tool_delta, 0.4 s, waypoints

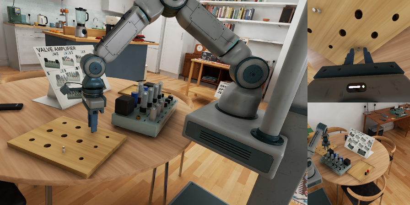R -182 355 619, 1 100 0, -53 1 85, 28. Base. Camera 1128, 5 35 93, 99 -13 0

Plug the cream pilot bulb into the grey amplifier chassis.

R500500510500500500500 B500500500
